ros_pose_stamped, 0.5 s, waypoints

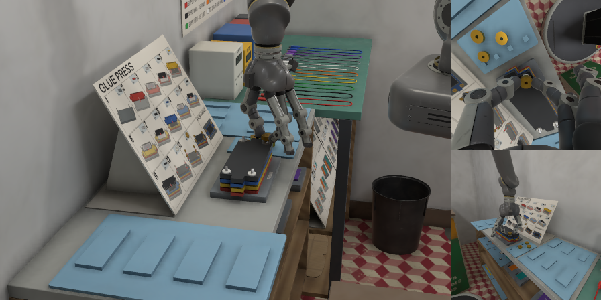R 472 27 82, 0 0 -100, -97 26 0, 18, tips 0 -21 175, 30 95 176, 0 20 177, -30 96 176. Base. Camera -162 1225 616, 49 -78 -39, -85 -52 -1
pose: {position: {x: 0.4718, y: 0.0270, z: 0.0823}, orientation: {x: 0.610, y: -0.793, z: 0.001, w: 0.002}}
gripper: {position: 0.0183}
thumb: {thumb_x: 0.0000, thumb_y: -0.0215, thumb_z: 0.1750}
index: {index_x: 0.0303, index_y: 0.0949, index_z: 0.1764}
middle: {middle_x: 0.0000, middle_y: 0.0201, middle_z: 0.1770}
ring: {ring_x: -0.0303, ring_y: 0.0960, ring_z: 0.1757}
base: {forward: 0.0000, left: 0.0000, turn_left: 0.000}

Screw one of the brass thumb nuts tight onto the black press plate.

pose: {position: {x: 0.4713, y: 0.0266, z: 0.0825}, orientation: {x: 0.473, y: -0.881, z: 0.001, w: -0.002}}
gripper: {position: 0.0037}
thumb: {thumb_x: 0.0000, thumb_y: -0.0080, thumb_z: 0.1700}
index: {index_x: 0.0303, index_y: 0.0945, index_z: 0.1766}
middle: {middle_x: 0.0000, middle_y: 0.0021, middle_z: 0.1710}
ring: {ring_x: -0.0303, ring_y: 0.0940, ring_z: 0.1767}
base: {forward: 0.0002, left: 0.0000, turn_left: 0.000}
